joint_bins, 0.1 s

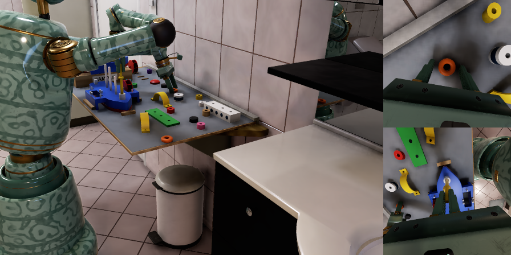R joints 121 30 -84 126 -109 113 156, 386 -83 951, 0 1 -100, -99 11 0, 9. L joints 89 2 -67 48 -139 86 -34, 706 -6 789, 24 -28 -93, -77 -64 -1, 59. Torso joints 181. Base. Camera -289 -1381 1331, 58 71 -40, 78 -62 2

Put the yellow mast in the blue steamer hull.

126 129 127 129 126 127 129 18 128 128 128 128 128 128 128 137 128 128 128 128
